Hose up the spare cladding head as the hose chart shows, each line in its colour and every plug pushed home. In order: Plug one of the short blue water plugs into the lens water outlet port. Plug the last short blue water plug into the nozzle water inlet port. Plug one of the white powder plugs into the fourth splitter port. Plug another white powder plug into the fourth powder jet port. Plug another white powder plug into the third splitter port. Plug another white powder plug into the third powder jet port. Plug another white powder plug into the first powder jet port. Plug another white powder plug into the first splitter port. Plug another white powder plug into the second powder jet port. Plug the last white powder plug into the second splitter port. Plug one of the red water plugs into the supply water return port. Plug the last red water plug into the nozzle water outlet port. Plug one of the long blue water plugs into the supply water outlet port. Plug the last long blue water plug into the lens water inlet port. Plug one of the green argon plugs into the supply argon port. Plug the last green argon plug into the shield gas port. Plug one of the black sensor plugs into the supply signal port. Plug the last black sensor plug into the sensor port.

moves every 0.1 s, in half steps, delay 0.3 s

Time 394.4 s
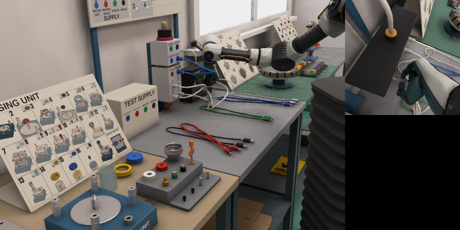C520 R527617669452587485553542574003t517533607i518556610m507546563r490543556l478542551e610574621

Rt503520488i505480485
Rt504522487i505478483
R497496499t505524485i506476481
Rt505526482i507474478
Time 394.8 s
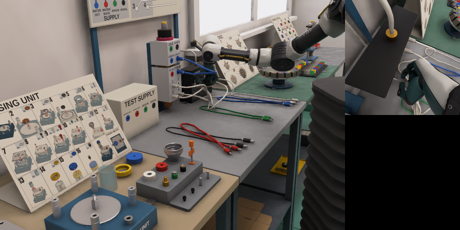C520 R527617669452587485553542574003t516533607i519557610m507546563r490543556l478542551e609574620

R500500500
R500502500
R498500497
R497496495
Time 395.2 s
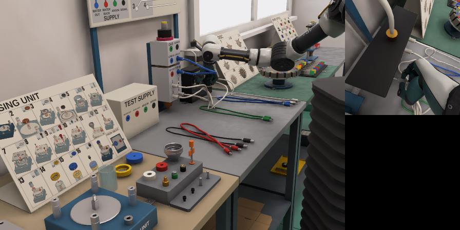C520 R527617669452587485553542574003t516533607i518557610m507546563r490543556l478542551e609574620

R497492495
R497490495
R498488497
R499488498
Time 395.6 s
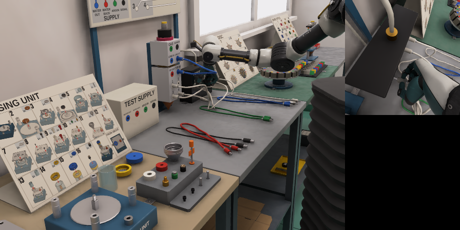C520 R527617669452587485553542574003t516534607i518557611m507546563r490543556l478542551e609574620

R501490502
R502492503
R503494505
R504496507
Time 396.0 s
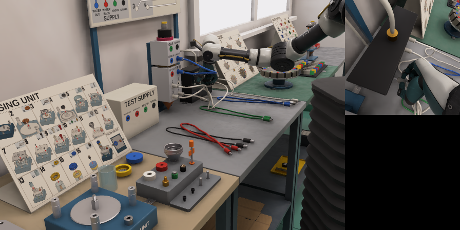C520 R527616668452587485553542574003t516534607i518557611m507546563r490543556l478542551e609574620

R503498505
R504502502t504522486i506477482r500501499
R501504502
R500504500t504524484i506476480
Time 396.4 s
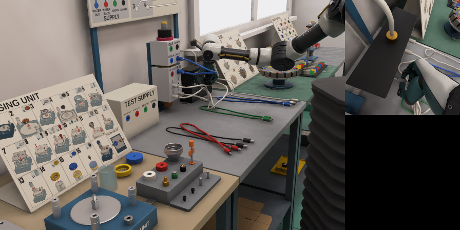C520 R527616669452587485553542574003t516534607i518557611m507546563r490543556l478542551e610573621

R499504498t505526482i507474478
R499504496
R499498496
R499494498r500499500
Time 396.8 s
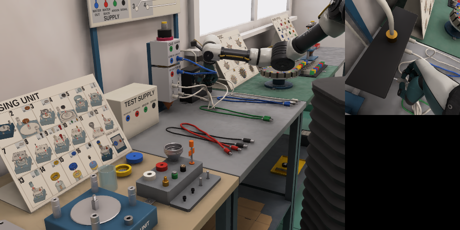C520 R527616669452586485552542574003t516534607i518557611m507546563r490544555l478542551e610573621

hold
hold
hold
R497496499
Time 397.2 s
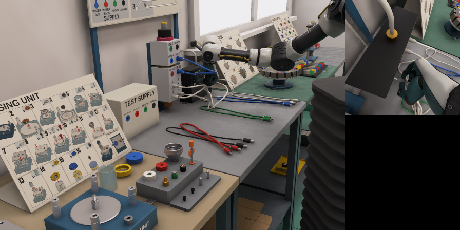C520 R527617669452587486553542574002t516534607i518557610m507546563r490543556l478542551e609574620

R494496502
hold
hold
hold
R497496502500502500500
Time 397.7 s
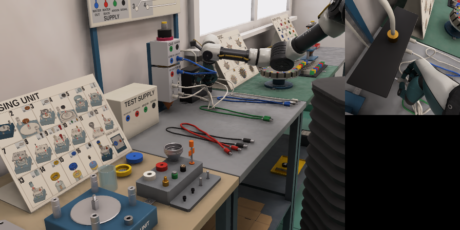C520 R526616669452587485553542574002t516534607i518556610m507546563r490543556l478542551e608573620

R494494502499506498500
R492494503499506498500
R492496503499506498500
R489496505499508498500
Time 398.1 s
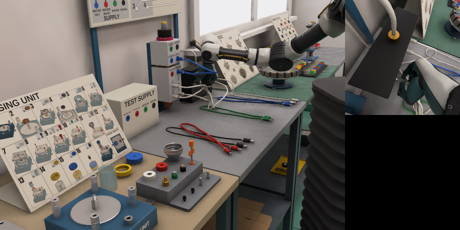C520 R526616670452587486554542573002t516534607i518556610m507546563r490543556l478542551e608573619

R487494506498510497500
R486496507498510497500
R484496506499508498500
R488496503501506497500
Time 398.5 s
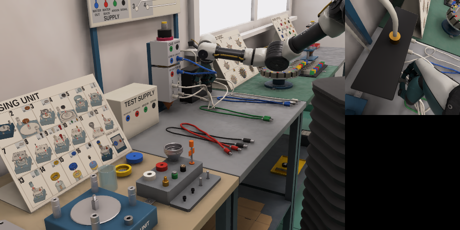C520 R525616670453587487558542570002t515534607i518557611m507546563r490543556l478542551e603572617

R488496503499504498500
R488496503500504500500
hold
hold
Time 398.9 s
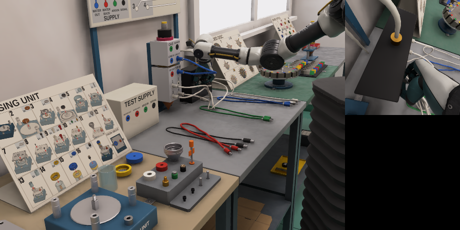C520 R524616671455588488563541566002t514534607i518557611m507546563r490543556l478542551e597570614

R497496502503492505500t507524484i506474480m500499500
R504498499504484507500t507518490i505481485m500499503r500499502l500499501
R506498498504482507500t505505497i502496493m500499506r500498507l501498505
R508498497502488506500t503495500i499508497m499499510r500498506l500499506
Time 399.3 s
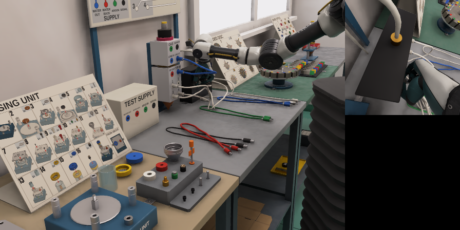C520 R523616671455588489563541566002t513535607i518557611m507546563r490543556l478542551e596570614

R504492502497502499500t502492501i499510498m499499508l501498507
R503486505496514493500t502492502i499510500m500500505r500500502
R507482503499504498500t501495500i499504500m500500502r500500502
R523476502503488505500t500500499r500500502l500500501
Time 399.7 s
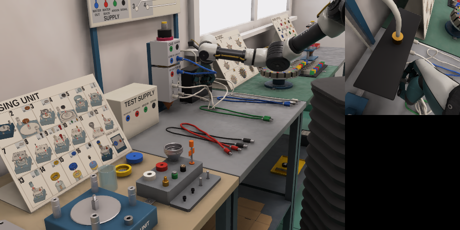C520 R524616671452587486554542573006t516532606i518561607m506544571r490541562l478540556e605573618

R544464497503486505500i500499500r500500502
R558456483500486500500t499494499i499506500r500500502
R554462466495470489500t498486506i498517509
R544474454493452478500t499482514i498520517
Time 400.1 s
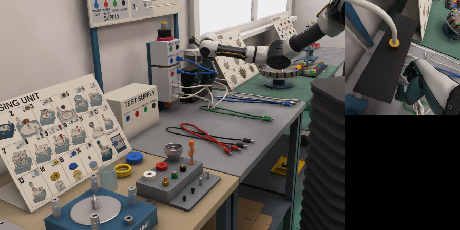C520 R527612672452587486554542573015t517526607i517568607m506544574r490540564l479539559e606571620

R534482451491442475500t500483516
R531486450489440476500i500504507
R530488451487440477500t499495504i500503502
R528490452487438480500t500498501
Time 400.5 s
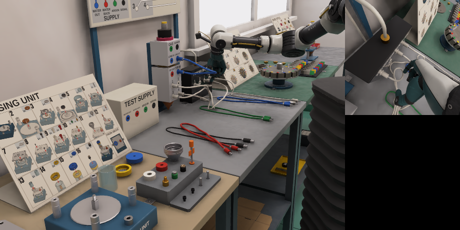C520 R538606664466590473538539584040t516511617i515587622m506544574r490540566l479539560e623563633

R527492451483438482500t499499500
R525494452484440484500
R527494453484442487500t499500500
R527492453482440488500
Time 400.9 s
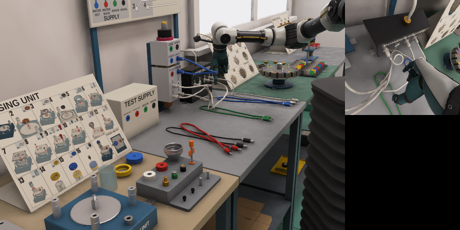C520 R545605653498590456503544590050t516503624i515591625m506544574r490540566l479539560e627556638

R525492452481440489500
R524494450480440492500
R525494452479440495500
R525494454479442495500
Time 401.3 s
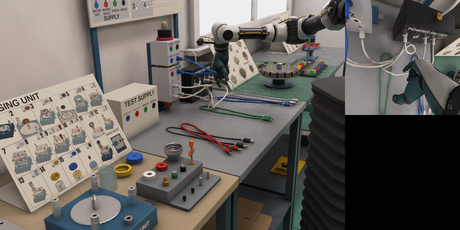C520 R552604643528582451470556577050t515502624i515592625m506544574r490540566l479539560e628552639

R522496464483456497500
R514496474487470499500
R508494487494484499500
hold
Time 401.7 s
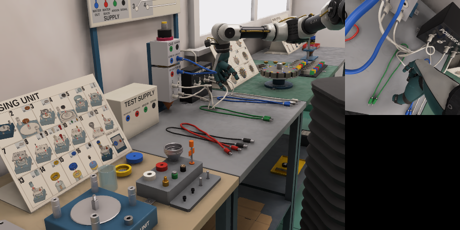C520 R558603633553573457445568549050t515503624i515592625m506544574r490540566l479539560e628551640

hold
B500499499
B498496492
R502498499 B495490480
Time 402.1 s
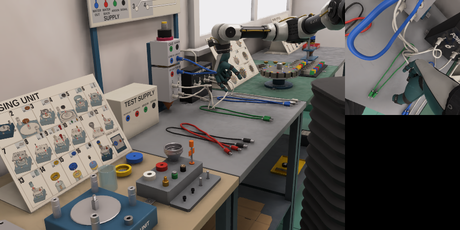C520 R559603631557572460441570540050t515503624i515592625m506544574r490540566l479539560e628551640

B491482466
B487475453
B484471444
B483468439
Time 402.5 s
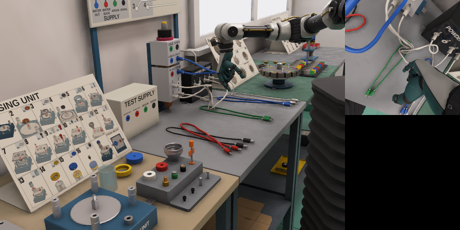C520 R565603637556572458443570543050t515503624i515592625m506544574r490540566l479539560e632551642

B482467437
B483469439
B485473446
B488477456
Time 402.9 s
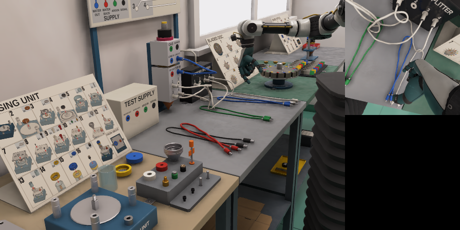C520 R593603665547572449451570552050t515503624i515592625m506544574r490540566l479539560e659550657

B491483467
B495490481
hold
hold
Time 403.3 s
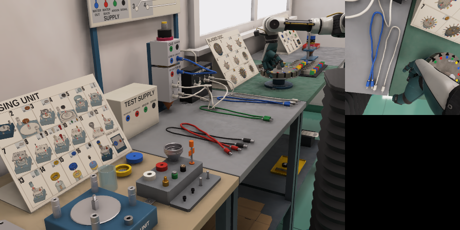C520 R622603684539572442459570559050t515503624i515592625m506544574r490540566l479539560e687551666

hold
hold
hold
hold
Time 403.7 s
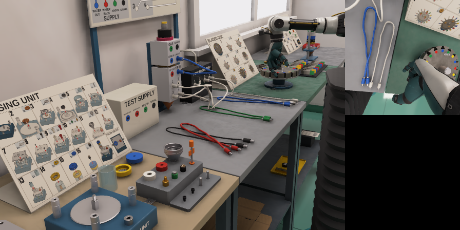C520 R626603686538572441461570560050t515503624i515592625m506544574r490540566l479539560e693551668

hold
hold
R501498490495486503500
R501498483488470508500
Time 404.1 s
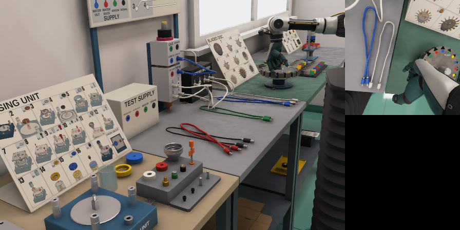C520 R626603686538572441461570560050t515503624i515592625m506544574r490540566l479539560e693551668

R502500477483454514500
R503500472479444519500
R503500472478442522500
R503500472478442524500
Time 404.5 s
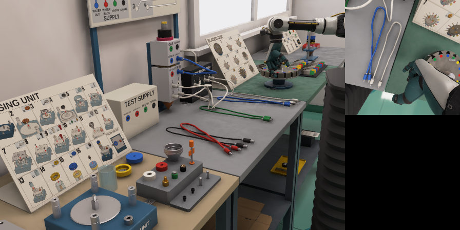C520 R626603684544570443449571548050t515503624i515592625m506544574r490540566l479539560e693551667

R502502470479442526500
R502502470480442528500
R504502471481444529500
R505502472481444529500
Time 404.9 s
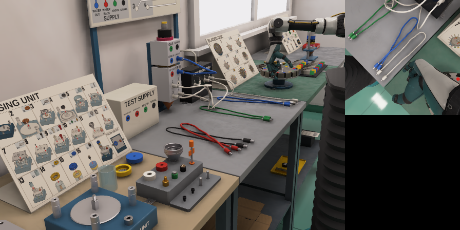C520 R627604678555570454424565508050t515503624i515592625m506544574r490540566l479539560e693551668

R505502472481444532500
R504504471480446535500
R507506471482448534500
R509512470483448536500
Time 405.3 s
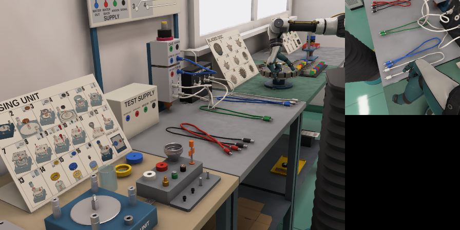C520 R628606673556577468418545465050t515503624i515592625m506544574r490540566l479539560e693551667

R510522469481450537500
R513532469483454536500
R515550473487466528500
R517562479492480517500
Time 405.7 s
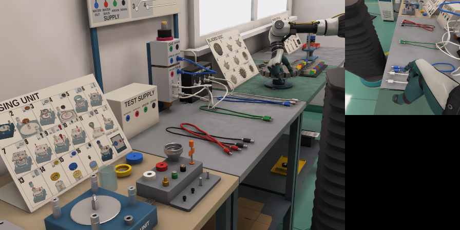C520 R629609667545587477431517430050t515503624i515592625m506544574r490540566l479539560e695551667

R516554484
R511534491
R504516495
R501502497
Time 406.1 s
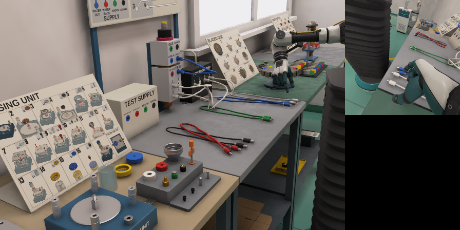C520 R632621662534592478447499415050t515503624i515592625m506544574r490540566l479539560e696558664

hold
hold
R506498498508498494500
R511500498515498490500
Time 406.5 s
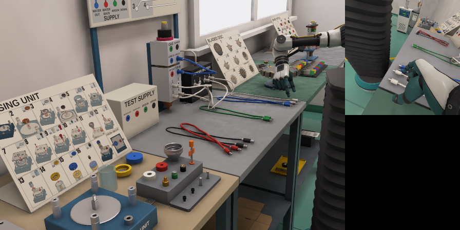C520 R633624662534592478447500415050t515503624i515592625m506544574r490540566l479539560e697561662

R513502498518498488500
R515502497520496487500
R512500497518496488500
R509500499513498491500
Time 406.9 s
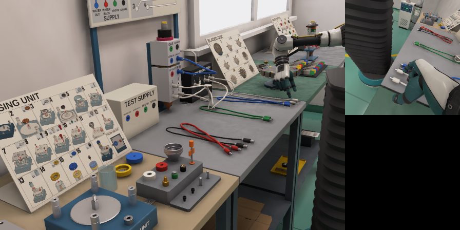C520 R635625662539591485448508415050t515503624i515592625m506544574r490540566l479539560e697561663

R506508498507498493500
R503514498
R501514497500500500500
R499508498
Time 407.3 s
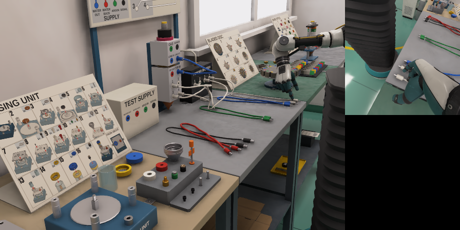C520 R637626663546589497451522416050t515503624i515592625m506544574r490540566l479539560e698561662

R497504495
R494500492
R488498479
R482496466
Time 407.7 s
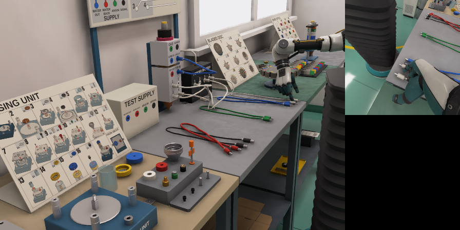C520 R638629662547588497451523416050t515503624i515592625m506544574r490540566l479539560e698566660

hold
hold
R500496500
hold
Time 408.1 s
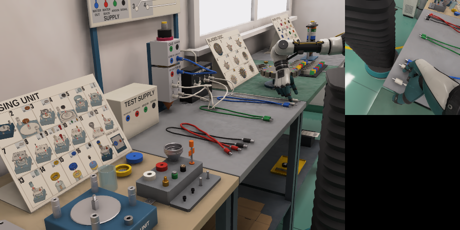C520 R635629658546589497451523416050t515503624i515591625m506544574r490540566l479539560e696570657

hold
hold
Rt500502499i500496496
Rt502509493i501488484
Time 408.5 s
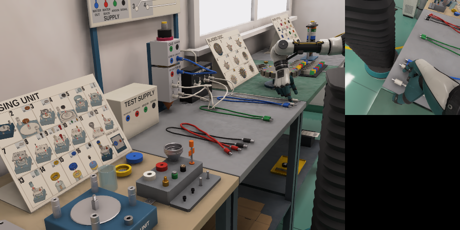C520 R635629658546588497451523416050t515503624i515591625m506544574r490540566l479539560e696570657

Rt501512483i501488483
Rt500510485i501491488
Rt499509489i501490496
Rt500510496i501490499
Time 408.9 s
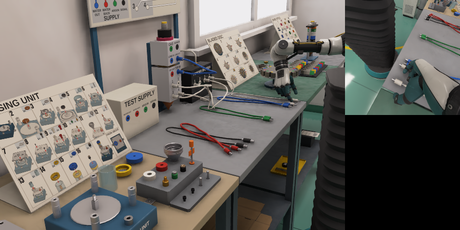C520 R635629658546588497451523416038t516509620i515581615m506544574r490540566l479539560e696570657

Rt501506499i501495500
Ri501496500
Ri500498500
hold
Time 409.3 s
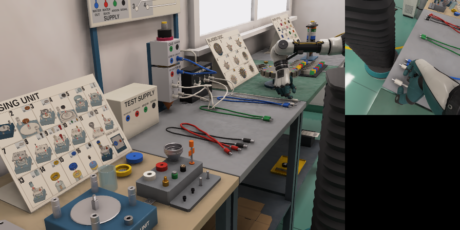C520 R635629658546588497451523416022t516520607i517570608m506544574r490540566l479539560e696570657

Rt501503500
Rt500501499i500498499
Rt500505498i501494498m500500498r500500498l500500498
Rt500502499i501498499m501500500r499500500l501500500
R502500499495500503500t500506499i500496499m500500498r500500498l500500498
